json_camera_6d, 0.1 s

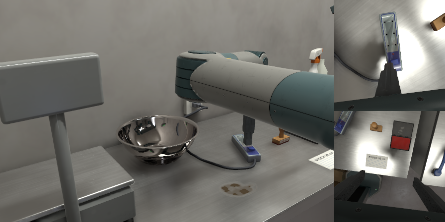R 587 -117 942, 3 94 34, 84 -21 49, 128. L 266 98 990, 3 94 34, 99 -7 10, 0. Camera 502, -3 -94 -34
{"right": {"position": [0.587, -0.117, 0.942], "rotation": [-0.534, -0.268, 0.802, 0.845, -0.205, 0.494], "gripper": 0.128}, "left": {"position": [0.266, 0.098, 0.990], "rotation": [-0.114, -0.333, 0.936, 0.993, -0.067, 0.097], "gripper": 0.000}}

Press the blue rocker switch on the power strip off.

{"right": {"position": [0.587, -0.117, 0.942], "rotation": [-0.533, -0.269, 0.802, 0.845, -0.206, 0.493], "gripper": 0.128}, "left": {"position": [0.269, 0.103, 0.994], "rotation": [-0.114, -0.331, 0.937, 0.993, -0.072, 0.095], "gripper": 0.000}}
